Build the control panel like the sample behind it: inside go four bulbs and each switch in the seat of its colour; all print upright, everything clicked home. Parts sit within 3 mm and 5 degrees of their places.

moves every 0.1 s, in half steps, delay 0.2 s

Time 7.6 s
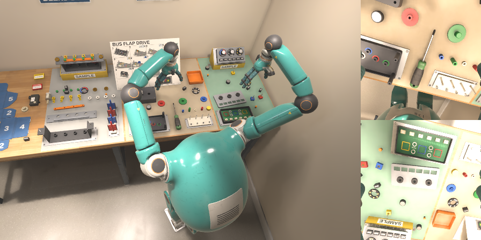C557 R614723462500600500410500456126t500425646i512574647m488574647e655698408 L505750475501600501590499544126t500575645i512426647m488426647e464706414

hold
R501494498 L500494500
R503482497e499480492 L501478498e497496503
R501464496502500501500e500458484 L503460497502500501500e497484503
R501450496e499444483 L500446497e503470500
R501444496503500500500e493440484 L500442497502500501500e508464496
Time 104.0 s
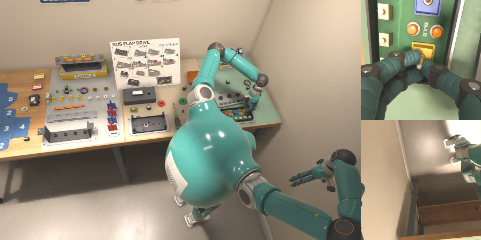C557 R661745336500600500400500491126t500425646i512574647m488574647e628671272 L629793469496599489477510597000t500506645i512492647m488496645e566716505

L499528502
L500534500t500493497i500508497
hold
hold
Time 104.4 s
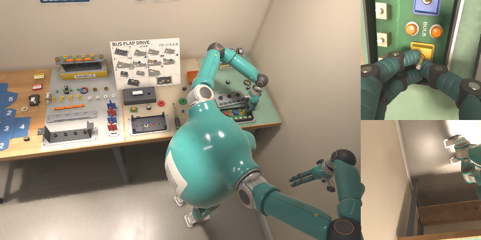C557 R661745336500600500400500491126t500425646i512574647m488574647e628670272 L629794469496599489476509597000t500505644i512491647m488496645e566716505

L500532497
hold
L500530497
L501522498
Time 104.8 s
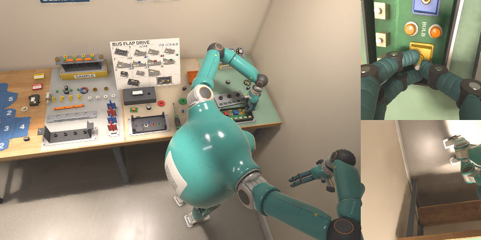C557 R661745336500600500400500491126t500425646i512574647m488574647e628670272 L629794469496599490476509597000t500504643i512491646m488496645e566716505

L501510498
L501500498
L501492498
L501492498
hold
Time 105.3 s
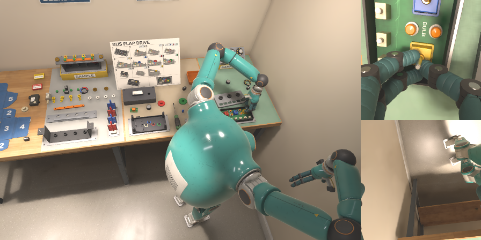C557 R661745336500600500400500491126t500425646i512574647m488574647e628671272 L629794469496599489476510597000t500505644i512491647m488496645e566716505

hold
L500496500
Lt500494497i500507497m500501499
Lt500498499i500502499m500501500
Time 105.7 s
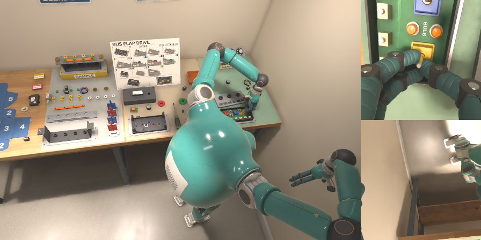C557 R661745336500600500400500491126t500425646i512574647m488574647e628671271 L629793469496599489477510597000t500505645i512491647m488496645e566716505

Lt500501500i500499500m500499500
Lt500502500i500498500m500498500
Lt500504500i500497500m500496500
Lt500504500i500496499m500495500
Lt500508500i500495499m500492501
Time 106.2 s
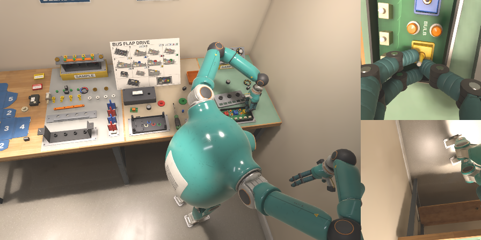C557 R661745336500600500400500491126t500425646i512574647m488574647e628671271 L629792469496599489477510597000t500507645i512489648m488495645e566716505

Lm500493501
Li500498500
Lt500502501m500497501
Lm500498501
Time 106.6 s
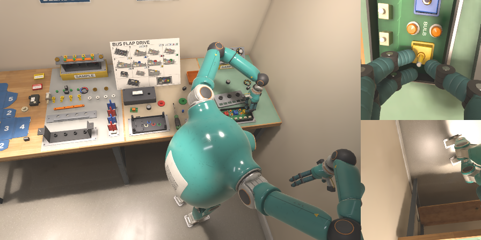C557 R661745336500600500400500491126t500425646i512574647m488574647e628671271 L629792469496599489477510597011t500514645i512485647m488488645e566716505

L500496500
L500490500
L500486500
L500486500
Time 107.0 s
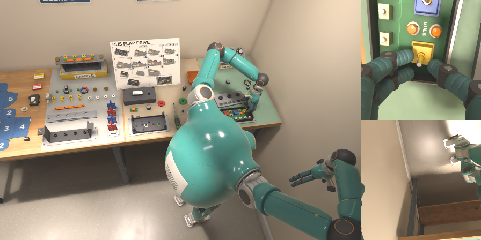C557 R661745336500600500400500491126t500425646i512574647m488574647e628671272 L629792469496599489477510597015t500516646i512484647m488485646e566716505

L500486500
L500484500
L500480500
L500478500503500500500t500504500i500497500m500496500
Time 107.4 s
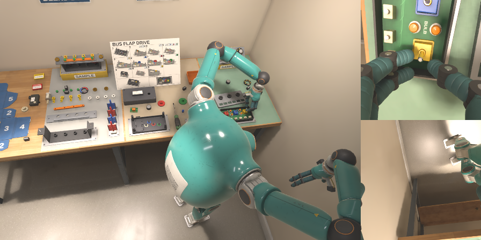C557 R661745336500600500400500491126t500425646i512574647m488574647e628671272 L629788469496599489477510597015t500516646i512484647m488485647e565714505

L499476502t500512500i500488500m500488500
L495476506t500520500i500480500m500480500
L490478512501498498500t500525500i500475500m500475500
L484482518503498500500t500527500i500473500m500473500
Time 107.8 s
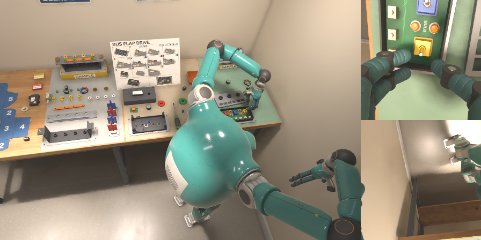C557 R661745336500600500400500491126t500425646i512574647m488574647e628671272 L629783469496599490477508597028t500523646i512478647m488478647e565712505

L479486524503498500500t500527499i500472499m500472499
L477490527t500520499i500479499m500479499
L475496529503498500500i500488499
L477500527m500495500
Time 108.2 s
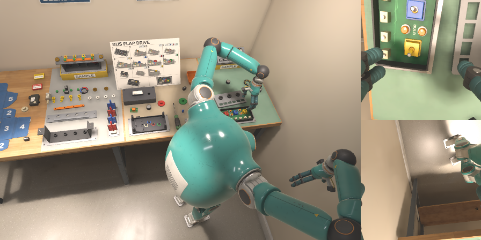C557 R661745336500600500400500491126t500425646i512574647m488574647e628671272 L625780474497600492475507597093t500556646i512446647m488446647e560709506

L475502529503498500500
L477504527
L477508527501498498500
L475508529
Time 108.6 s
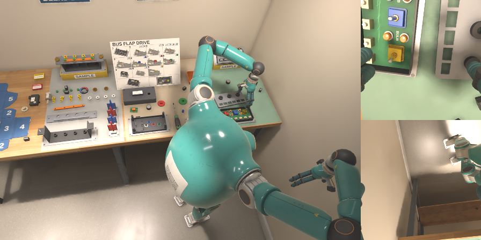C557 R661745336500600500400500491126t500425646i512574647m488574647e628671272 L620780480497600494474505596108t500563645i512438647m488438647e553708507

L477510527503500500500
L478512526503500500500
L479514524503498500500
L481514523503498500500
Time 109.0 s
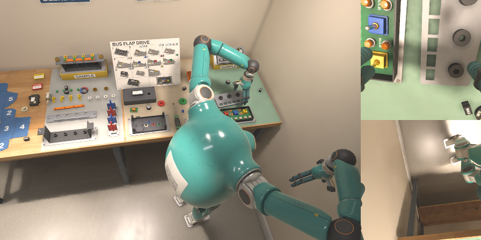C557 R661745336500600500400500491126t500425646i512574647m488574647e628671272 L615782486498600495474504596108t500563645i512438647m488438647e546708508

L483514520503498500500
L486512517
L487512515503498500500
L487512515504498498500
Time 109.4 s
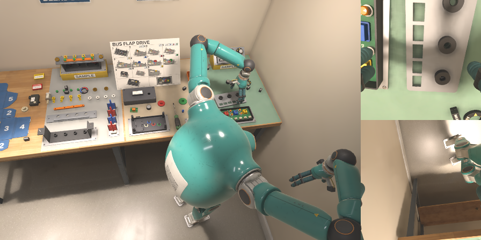C557 R661745336500600500400500491126t500425646i512574647m488574647e628671272 L611784491499600497472503596108t500563645i512438647m488438647e542708508

L490512512
L492512509501500498500
L494510508503498500500
L495508506
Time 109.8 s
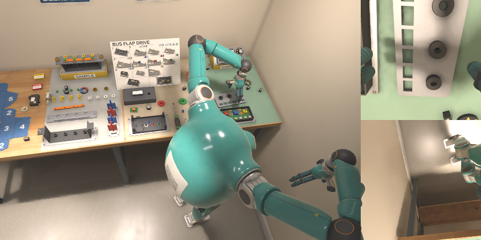C557 R661745336500600500400500491126t500425646i512574647m488574647e628671272 L609787494500600499471501596108t500563645i512438647m488438647e539708508

L496504505
hold
hold
hold
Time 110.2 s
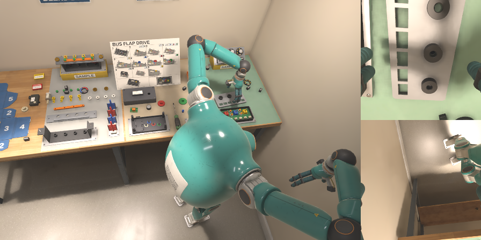C557 R661745336500600500400500491126t500425646i512574647m488574647e628671272 L608788495500600500470500596108t500563645i512438647m488438647e538708508

L503516500
L502532501e510506501
L500544503e512508502
L502542501
L498542499
